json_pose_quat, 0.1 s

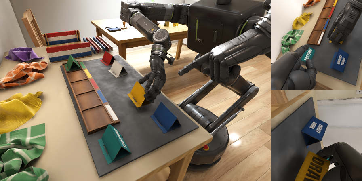R 536 99 805, 72 -5 -69, 5 100 -2, 88, tips 15 -4 125, 21 101 126, 4 96 125, -13 94 122, -28 95 107. L 463 331 949, -6 6 -100, -76 64 9, 0, tips 26 -83 87, 27 -144 97, 5 -40 64, -10 -38 58, -21 -38 54. Base. Camera 812 517 1162, -40 -71 -58, -88 48 2
{"right": {"position": [0.536, 0.099, 0.805], "rotation": [0.390, 0.019, 0.920, -0.018], "gripper": 0.088, "thumb": [0.015, -0.004, 0.125], "index": [0.021, 0.101, 0.126], "middle": [0.004, 0.096, 0.125], "ring": [-0.013, 0.094, 0.122], "little": [-0.028, 0.095, 0.107]}, "left": {"position": [0.463, 0.331, 0.949], "rotation": [0.017, 0.420, -0.906, -0.039], "gripper": 0.000, "thumb": [0.026, -0.083, 0.087], "index": [0.027, -0.144, 0.097], "middle": [0.005, -0.040, 0.064], "ring": [-0.010, -0.038, 0.058], "little": [-0.021, -0.038, 0.054]}, "base": [0.000, 0.000, 0.000]}

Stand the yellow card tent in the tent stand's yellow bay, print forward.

{"right": {"position": [0.580, 0.070, 0.806], "rotation": [0.390, 0.011, 0.921, -0.015], "gripper": 0.073, "thumb": [0.015, -0.002, 0.125], "index": [0.021, 0.099, 0.126], "middle": [0.004, 0.097, 0.125], "ring": [-0.013, 0.095, 0.122], "little": [-0.028, 0.096, 0.107]}, "left": {"position": [0.464, 0.330, 0.948], "rotation": [0.017, 0.420, -0.906, -0.040], "thumb": [0.027, -0.083, 0.087], "ring": [-0.010, -0.037, 0.059]}}
